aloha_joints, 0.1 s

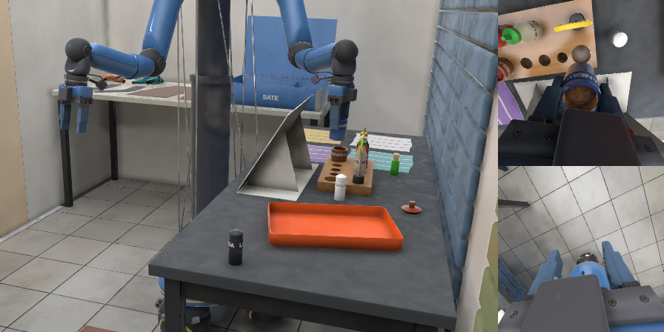R joints 56 16 91 0 -97 0, 355 -618 203, 10 -14 -99, -82 -57 0, 60. L joints -7 28 76 0 -104 38, 595 156 219, 0 0 -100, 52 -85 0, 52. Torso joints 841. Base. Camera 1956 -800 568, -86 41 -29, 42 91 4
[-0.115, 0.483, 1.334, 0.003, -1.816, 0.664, 0.55, 0.973, 0.277, 1.588, 0.003, -1.694, -0.004, 0.64, 0.841, 0.000, 0.000, 0.000]

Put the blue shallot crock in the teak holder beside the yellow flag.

[-0.121, 0.471, 1.264, 0.003, -1.734, 0.766, 0.49, 0.972, 0.277, 1.588, 0.003, -1.694, -0.004, 0.64, 0.841, 0.000, 0.000, 0.000]
